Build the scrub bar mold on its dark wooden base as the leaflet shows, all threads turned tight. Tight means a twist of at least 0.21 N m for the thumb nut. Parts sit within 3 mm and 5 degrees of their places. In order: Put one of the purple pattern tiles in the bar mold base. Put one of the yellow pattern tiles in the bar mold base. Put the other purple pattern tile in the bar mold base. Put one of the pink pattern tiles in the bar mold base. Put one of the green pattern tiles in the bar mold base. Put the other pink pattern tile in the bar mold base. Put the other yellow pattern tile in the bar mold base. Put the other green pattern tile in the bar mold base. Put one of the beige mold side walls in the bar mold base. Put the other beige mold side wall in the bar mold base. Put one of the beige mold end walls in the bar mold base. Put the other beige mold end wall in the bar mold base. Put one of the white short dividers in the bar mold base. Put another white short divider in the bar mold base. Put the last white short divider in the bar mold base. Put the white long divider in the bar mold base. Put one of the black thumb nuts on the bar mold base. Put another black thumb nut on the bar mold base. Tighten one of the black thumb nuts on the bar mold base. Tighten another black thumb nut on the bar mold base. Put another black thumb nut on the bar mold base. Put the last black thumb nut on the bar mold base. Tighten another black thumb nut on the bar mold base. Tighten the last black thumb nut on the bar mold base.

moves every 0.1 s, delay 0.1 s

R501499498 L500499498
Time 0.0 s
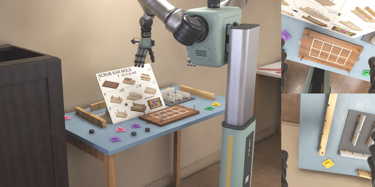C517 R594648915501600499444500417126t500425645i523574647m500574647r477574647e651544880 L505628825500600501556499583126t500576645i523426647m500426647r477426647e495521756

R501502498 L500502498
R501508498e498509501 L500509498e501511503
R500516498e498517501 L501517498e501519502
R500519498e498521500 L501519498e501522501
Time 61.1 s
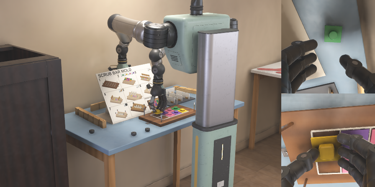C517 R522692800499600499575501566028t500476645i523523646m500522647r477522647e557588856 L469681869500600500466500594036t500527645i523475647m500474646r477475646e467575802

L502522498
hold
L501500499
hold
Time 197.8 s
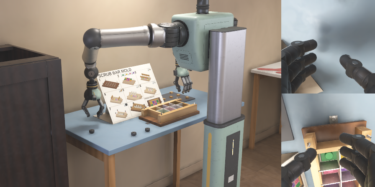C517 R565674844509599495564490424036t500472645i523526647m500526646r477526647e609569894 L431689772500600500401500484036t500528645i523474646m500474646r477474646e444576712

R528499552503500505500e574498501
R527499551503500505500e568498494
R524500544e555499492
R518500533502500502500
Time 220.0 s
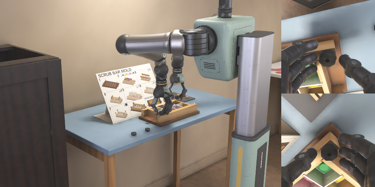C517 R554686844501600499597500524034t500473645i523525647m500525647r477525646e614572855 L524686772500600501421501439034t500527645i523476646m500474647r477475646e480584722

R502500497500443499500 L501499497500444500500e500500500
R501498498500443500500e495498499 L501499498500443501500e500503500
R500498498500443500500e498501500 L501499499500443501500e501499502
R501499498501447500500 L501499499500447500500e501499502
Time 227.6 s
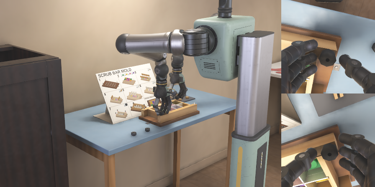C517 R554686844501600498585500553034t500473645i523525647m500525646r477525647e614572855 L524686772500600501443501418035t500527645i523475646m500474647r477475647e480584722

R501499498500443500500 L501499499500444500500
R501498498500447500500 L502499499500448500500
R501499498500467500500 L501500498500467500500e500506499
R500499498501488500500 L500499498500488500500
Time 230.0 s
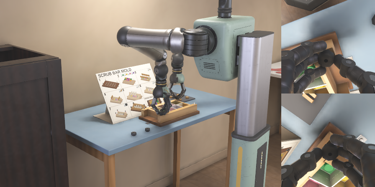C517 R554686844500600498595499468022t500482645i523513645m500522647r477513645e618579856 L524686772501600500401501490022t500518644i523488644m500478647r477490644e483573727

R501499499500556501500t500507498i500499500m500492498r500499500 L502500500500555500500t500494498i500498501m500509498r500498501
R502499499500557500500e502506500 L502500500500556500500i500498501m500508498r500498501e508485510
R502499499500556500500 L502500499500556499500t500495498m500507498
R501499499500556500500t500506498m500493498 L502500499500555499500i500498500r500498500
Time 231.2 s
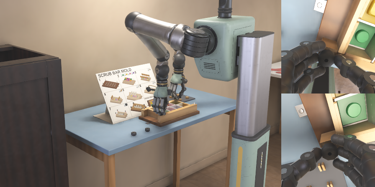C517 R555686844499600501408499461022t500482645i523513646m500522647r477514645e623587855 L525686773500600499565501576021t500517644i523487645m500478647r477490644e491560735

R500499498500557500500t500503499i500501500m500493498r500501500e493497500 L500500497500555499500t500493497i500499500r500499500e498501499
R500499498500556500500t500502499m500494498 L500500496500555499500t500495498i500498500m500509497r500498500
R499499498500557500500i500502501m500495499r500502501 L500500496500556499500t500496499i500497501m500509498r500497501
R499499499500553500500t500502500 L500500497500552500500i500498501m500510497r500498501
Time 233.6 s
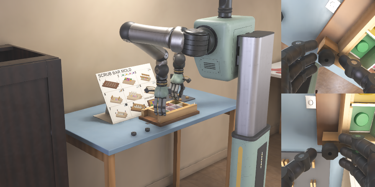C517 R555686844498600501440499420035t500473645i523525647m500526646r477524646e622583856 L525686773500600499518501598034t500526645i523475646m500474647r477475646e484572729

R499498499501443500500 L499499499500444500500
R500499498500444499500 L500500498500445501500
R499499498500443500500e491492499 L500500498500444501500e496513494
R499499499500443500500 L500500498500444500500
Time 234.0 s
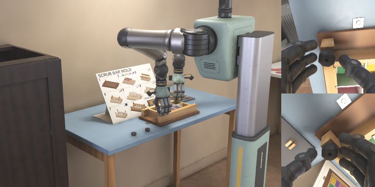C517 R555686844499600499521499402034t500473645i523525647m500525646r477525646e620580856 L524686773501600499439501580034t500526645i523475646m500475647r477475646e482578725

R499498499501443500500 L500499498500445500500
R499499498501443500500 L500499497500444500500
R499499497500443500500e490491499 L500499497500444501500e498509495
R500499497500443500500 L500500497500444500500e500499500
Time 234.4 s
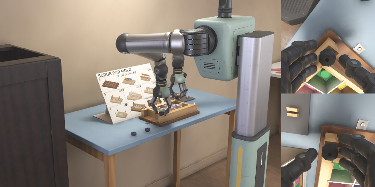C517 R554686844500600498592499461034t500474645i523525646m500525646r477525646e617576856 L524686773501600501400501498034t500526645i523475646m500475647r477475646e480585722

R500499498501443500500 L501499498500444500500
R501499498501444500500 L501499498500445500500e501497502
R501498498500444500500e495498499 L501500498500445500500
R501499497500443500500 L501499499500444500500e501498502
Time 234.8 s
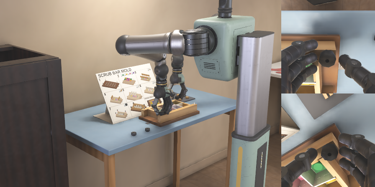C517 R554686844501600499590499543034t500474645i523525646m500525646r477525646e614573855 L524686772500600501434501425034t500526645i523475646m500475647r477475646e480584722

R501500497500443500500e497502499 L501500498500444500500e502499503
R500498498501443500500 L501499498500444500500
R501499498501447500500 L502499498500448500500
R500499498500467500500 L501499498500468500500e501506500
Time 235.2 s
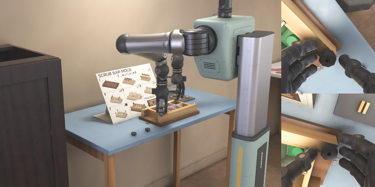C517 R555687843502600500537499593034t500474645i523525647m500525646r477525646e614573855 L525686772500600501502501400034t500526645i523475646m500475647r477475646e480585722

R501499498500488500500 L500500498500488500500
hold
L500499499
hold
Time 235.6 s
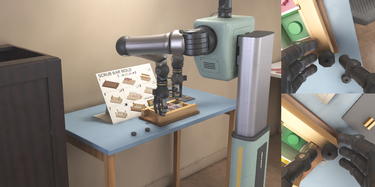C517 R555686843502600500508499600034t500474645i523525647m500525646r477525646e613571855 L525686772500600501530501405034t500526645i523475646m500475647r477475646e480587722

L500499499
R500499499500501500500t500503500i500497500m500497500r500497500 L500500498500501500500t500497500i500503500m500504500r500503500
R500499499500502500500t500505500i500495500m500495500r500495500 L500500499500502500500t500495500i500504500m500506500r500504500
R500499499500503500500 L500499499500503500500i500504500m500506500r500504500
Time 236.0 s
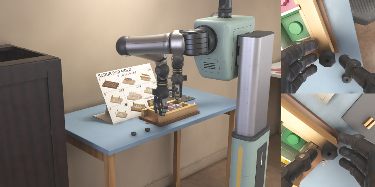C517 R555686843502600500509500600031t500475645i523524646m500524646r477523646e613571855 L525686772500600501529501404031t500525645i523476646m500476647r477477646e480587722

R500499499500504500500t500505500i500495500m500495500r500495500 L501499499500504500500t500495500i500504500m500506499r500504500
R501499498500504500500t500504500i500495500m500495500r500496500 L501499498500504500500t500495500i500504500m500501499r500504500
R501499498500503500500t500503499i500499499m500499499r500499499 L501499498500503500500t500499500i500501500m500502499r500501500
R500499498500503500500t500513495i500495498m500493497r500495498 L500499498500503500500t500490496i500504499m500508498r500504499
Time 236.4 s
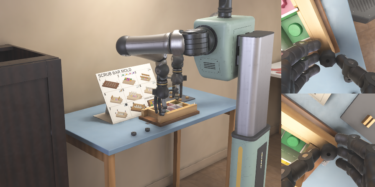C517 R555686843502600500514500599023t500479645i523518647m500520647r477518646e613572855 L525686772500600501525501403024t500521645i523481646m500479647r477481646e480586722

R500499498500504500500t500521490i500491496m500488495r500491496 L500499498500504500500t500480491i500509497m500514496r500509497
R500499499500515500500t500522490i500490497m500486496r500490497 L500499498500515500500t500485494i500506498m500512497r500506498
R500498500500536500500i500492498m500483495r500492498 L500499499501535500500t500491497i500502499m500511497r500502499
R500498501500552500500t500518492 L499499500501550500500i500499501m500512497e501487504
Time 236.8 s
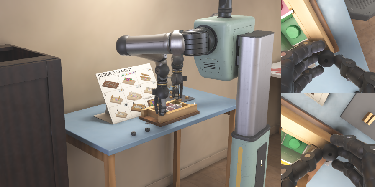C517 R554687843502600500532500595020t500484643i523509643m500522647r477509643e614573855 L525686772500600501507501400022t500517644i523488644m500478647r477488644e480585722

R501498502500556500500t500516493i500499500r500498500 L499499500500555500500t500493498i500498501r500498501
R501498502500557500500t500512495i500501501m500485496r500501501 L500499500500555500500t500492497r500499500
R501498501500558500500t500510497i500503502m500487497r500503502 L500499500500556500500t500490496i500500499e503486506
R502498501500558500500t500508497i500504502m500489497r500504502 L500500500500556500500t500489496i500502500m500513497r500502500
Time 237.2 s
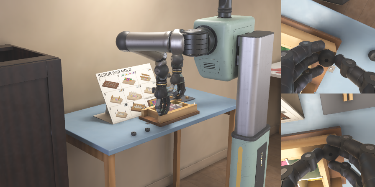C517 R554687843501600499586499551020t500484644i523507643m500522647r477507643e616577855 L524686772500600501440501420022t500518644i523486645m500479647r477486645e480581723

R502499500500557500500t500506498i500504502r500504502 L500500500500555500500t500488496m500514496e505485508
R502499500500557500500t500504498i500504501m500491498r500504501 L501499500500556500500t500487495i500503500r500503500
R502499500500557500500t500503499i500504501m500492498r500504501 L501500500500556500500t500488496i500501500r500501500
R502499499500557500500m500493499e504506500 L501500500500555499500t500490496m500512497e507484509
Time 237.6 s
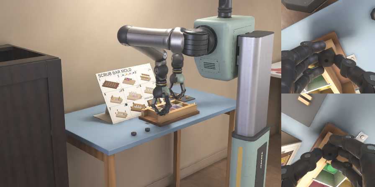C517 R554686844500600498595499468021t500482644i523511645m500522647r477511645e619581856 L524686773500600500400501490021t500518644i523488645m500479647r477488645e482574727

R501499499500557501500m500492498 L502499499500555499500t500492497i500498500m500511497r500498500
R501499499500557501500t500506498m500491498 L502500499500556500500t500493497m500510497
R501499499500557500500m500491497 L502500499500556500500t500494498i500497500
R501499499500557500500i500499500m500490497r500499500e499506500 L502500499500555500500t500493498m500511497r500499501e509485510
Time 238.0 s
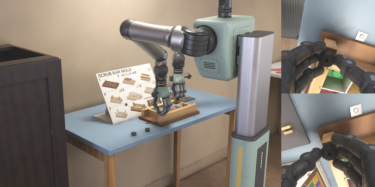C517 R555687844499600499529499404022t500481645i523514646m500521647r477514646e622585856 L524686773501600499433501574022t500519644i523487645m500479647r477487645e487566731

R501499499500556500500 L502500498500555499500t500490497i500501500m500512496
R501499499500556500500 L502500498500555499500t500489496m500513496r500501500
R501499499500557500500 L502500498500556500500e505495505
R501499499500557500500m500492498 L502500498501555500500e502500502
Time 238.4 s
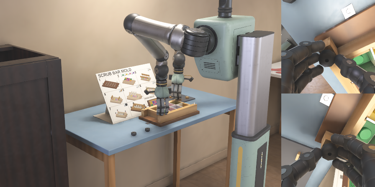C517 R555687844499600500457499410021t500482645i523513646m500521647r477513645e623586855 L524686773500600499498501600022t500519645i523487645m500479647r477487645e490561734

R501499498500556500500t500505499r500501500 L502500498500555499500t500490497m500512497e501500501
R500499498500557500500i500501500e495497500 L502500497500555499500t500491497i500499500e501500501
R500499499500557500500t500504499 L501500497500555500500m500512497r500499500e500502501
R500499498501556500500m500492498 L501500497500555500500t500493497m500511496e501499501
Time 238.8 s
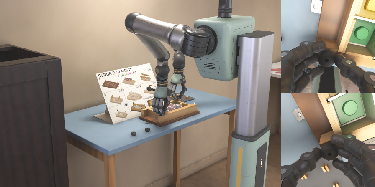C517 R555687844499600501404500472022t500482645i523513646m500521647r477513645e623588855 L525686773500600499572501569022t500518644i523487645m500479648r477487645e491560735

R500499498501556500500t500503499i500501500r500501500e494497500 L501500497500555499500e500500500
R500499499500556500500m500493498 L500500497500555499500t500493498
R499499499500557500500e495502499 L500500496500555500500t500492497m500513496
R500500498500544501500t500505498m500492497 L500500497500543500500t500490497i500501500m500514497r500501500
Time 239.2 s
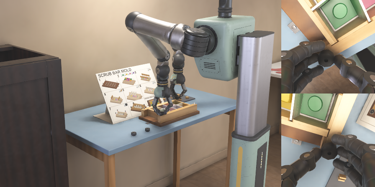C517 R555687843501600501421500562022t500481645i523514646m500521647r477514646e621588855 L525686773499600500599501483022t500518644i523486645m500479647r477487645e493557737

R501500499500521501500t500507498i500499500m500492498r500499500 L500500497500521500500
R501499499500506500500 Lm500514496r500502500
Rt500508497i500498499m500491497 Lt500491497m500513496r500501500
Ri500499500r500499500 Lt500493498m500512497r500499500
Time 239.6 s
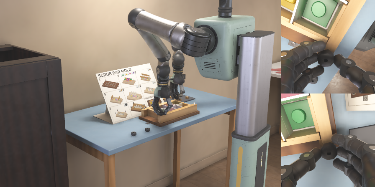C517 R555687843501600501444500583022t500481645i523514646m500521647r477514646e621588855 L525686772499600500590501456022t500517644i523487645m500478648r477488645e494556737

R500499499500498500500t500504499m500495499 L500500498500499500500t500497499m500506499r500499500
R500499499500497500500t500499500i500501500m500500501r500501500 L500500498500497500500t500499500m500500501
R500499499501496500500m500501500 L500500498500496500500t500501500i500499500m500499500
R501499499501496500500t500499500i500502500r500502500 L499500499500496500500r500499500
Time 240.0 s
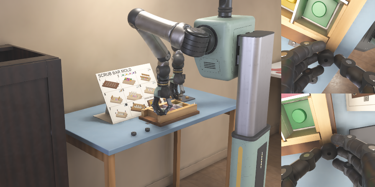C517 R555687843501600501442500581023t500480645i523513645m500521647r477513646e621588855 L525686772499600500590501457023t500518645i523487645m500477648r477487645e494556737

R501499499500485500500t500499500i500502500m500501499r500502500 L499500499500485500500t500501500i500498500m500500499r500498500
R501499499500463500500t500499500i500503500m500502500r500502500e499494501 L500500500500464500500t500501500i500498500m500499500r500498500
R500499499500448500500t500495500i500506500m500505500r500506500 L500499500500449500500t500505499i500494500m500495499r500494500
R500499499500443499500t500494500i500509501r500508501 L500499500500445500500t500509499i500491501m500496499r500491501
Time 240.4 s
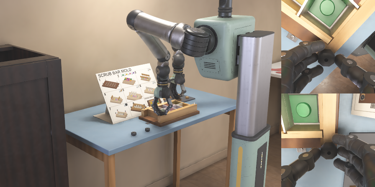C517 R555687843500600502416499554026t500479645i523516645m500523647r477516646e621586855 L525687773499600499600501493026t500520645i523485645m500476648r477485645e491560735

R501499499500443499500m500503500r500508501e499492501 L500499500501444501500t500508500m500499499r500492501
R501499499500443500500i500505501m500500499 L500499500500445501500t500504500i500494501r500494501
R500499500501443500500 L500499500500445500500t500501501m500502500
R500499500501443500500m500499500 L499499500500444501500i500498501e492514493
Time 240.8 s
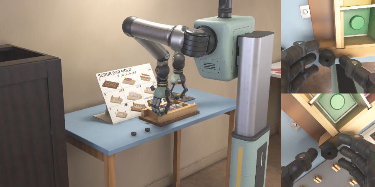C517 R555687844499600501404500472035t500473645i523524646m500526647r477524646e621584856 L525686773500600499572501569035t500527644i523477646m500473647r477477646e486568731

R500499499500443500500r500501500 L500500499500444501500
R499499499500442500500 L500500499500443500500
R500499499500443500500 L499500498500444500500
R499498499501443500500e493492500 L498499499500444501500
